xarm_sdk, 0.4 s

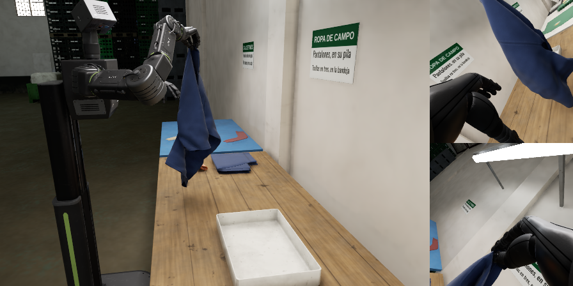R 463 -37 1511, 41 58 -71, 41 58 71, 0, tips 11 33 105, 19 42 105, 4 43 106, -11 38 103, -23 40 92. L 359 277 1251, 24 -25 -94, -67 66 -34, 81, tips 13 10 103, 18 -89 104, 3 -90 105, -11 -90 102, -24 -88 86. Base. Camera 363 -1360 1470, 14 95 -28, 99 -15 -1
right.set_servo_cartesian([463.0, -37.0, 1511.2, 135.0, 0.0, 144.4])
right.set_gripper_position(0)
right.move_thumb(11.4, 32.8, 104.9)
right.move_index(19.0, 41.9, 105.5)
right.move_middle(4.1, 42.6, 105.8)
right.move_ring(-10.5, 38.3, 102.5)
right.move_little(-22.7, 40.2, 92.0)
left.set_servo_cartesian([359.1, 276.9, 1251.3, -159.8, -0.4, -134.6])
left.set_gripper_position(850)
left.move_thumb(12.7, 10.3, 103.3)
left.move_index(17.7, -89.1, 104.2)
left.move_middle(3.3, -89.6, 105.2)
left.move_ring(-10.5, -90.1, 102.1)
left.move_little(-23.7, -87.9, 85.7)
base.move(0.0, 0.0, 0.0)

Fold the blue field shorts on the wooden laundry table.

right.set_servo_cartesian([465.5, -53.1, 1511.9, 135.1, 0.0, 133.4])
right.move_thumb(16.8, 67.2, 85.7)
right.move_index(14.6, 21.7, 94.7)
right.move_middle(4.0, 32.3, 100.0)
right.move_ring(-10.5, 38.2, 102.5)
right.move_little(-22.6, 40.2, 92.0)
left.set_servo_cartesian([358.8, 276.9, 1251.4, -159.9, -0.4, -134.6])
